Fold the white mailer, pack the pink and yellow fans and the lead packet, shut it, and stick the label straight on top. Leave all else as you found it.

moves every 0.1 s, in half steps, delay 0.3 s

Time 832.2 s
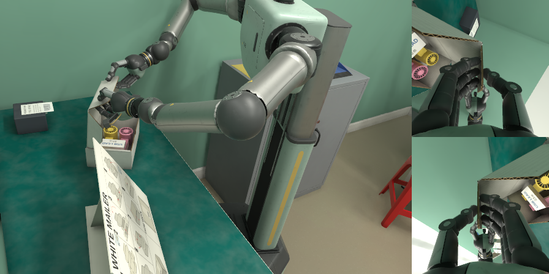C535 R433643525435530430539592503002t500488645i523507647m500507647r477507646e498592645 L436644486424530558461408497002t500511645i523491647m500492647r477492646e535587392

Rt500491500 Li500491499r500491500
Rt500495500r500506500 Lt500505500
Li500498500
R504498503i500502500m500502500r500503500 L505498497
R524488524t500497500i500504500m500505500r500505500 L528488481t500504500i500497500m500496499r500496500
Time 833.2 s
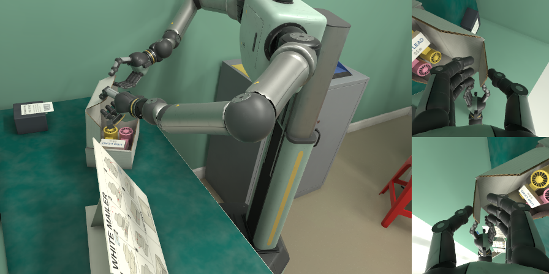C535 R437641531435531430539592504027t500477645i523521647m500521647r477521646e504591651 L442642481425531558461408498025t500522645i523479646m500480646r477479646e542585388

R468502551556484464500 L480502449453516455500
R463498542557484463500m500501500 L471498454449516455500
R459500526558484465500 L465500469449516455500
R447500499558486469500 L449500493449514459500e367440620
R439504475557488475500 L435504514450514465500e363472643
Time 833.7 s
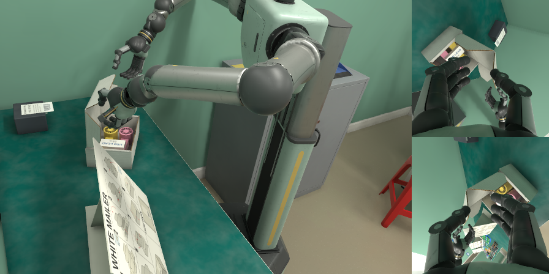C535 R437641545457569442557570542039t500471645i523528647m500528647r477528646e504575651 L444642467448569549436430532039t500529645i523473646m500472646r477473646e541567389

R440510464551488477500 L432512525453512471500e370496660
R446516463544490481500 L440518527459510474500e391512666
R454520464538490487500 L448522530464510478500
R473546474526494493500 L467548524476506488500
R491572487 L486572516489502497500
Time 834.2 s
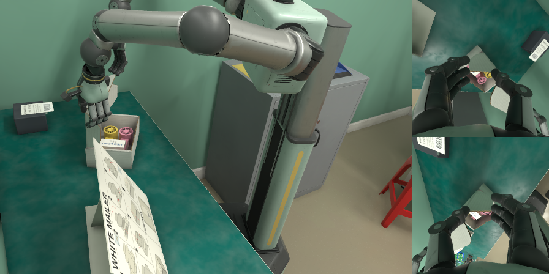C535 R423643545486597481563524574040t500471645i523528647m500528647r477528646e480559615 L430644464482597516426476562040t500530645i523472646m500472646r477472646e509555420

R500556496 L499556507
R501522497 L504520503
hold
hold
hold
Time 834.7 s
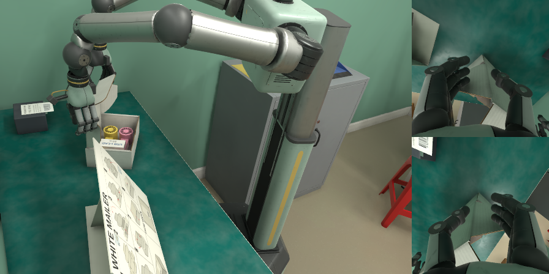C535 R416657540494600499561504579040t500471645i523528647m500528647r477528646e473563590 L422658469493600499427496568040t500530645i523472646m500472646r477472646e495563445

hold
R504498498
hold
R504496500
hold
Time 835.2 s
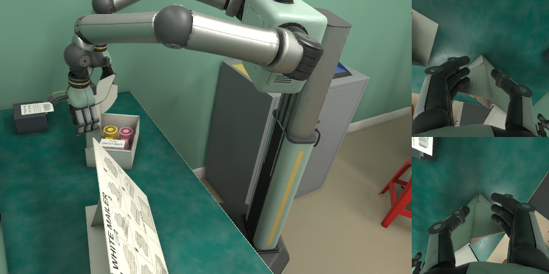C535 R416657540493600499561505579040t500471645i523528647m500528647r477528646e473563590 L422658469493600499427495568040t500530645i523472646m500472646r477472646e495563445

hold
hold
R512498489500502500500 L507498512500502500500
R522498477 L512498527
R524498473502502499500 L515496533499502498500
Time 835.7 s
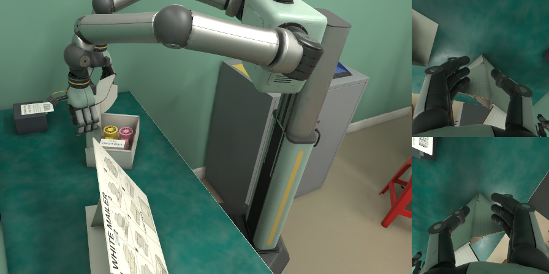C535 R416657540493600499561505579040t500471645i523528647m500528647r477528646e473563590 L422658469493600499427495568040t500530645i523472646m500472646r477472646e495563445

R522498473501502497500 L514498531500502496500
R517500468500500496500 L511500533502500495500
R514500470500500496500 L510502531r500501500
R517504482500500500500r500499500 L516506521500500500500r500502500
R522508495498500505500r500498500 L524508507500500504500
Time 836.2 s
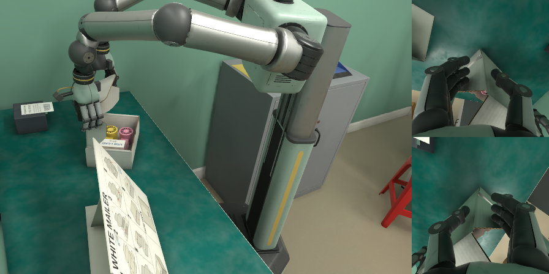C535 R420657534494600500562504578040t500471645i523528647m500528647r477529646e472563587 L424658476495600499428497570040t500530645i523472646m500472646r477471647e495563448

R526508502498500508500r500497500 L526508502500500509500r500503500
R526510502499500507500 L526508502498500510500
R525512500500502509500r500497500 L524510503500500509500r500503500
R525512500499502512500 L526512502500500509500
R528512501498500517500 L530514500499500516500
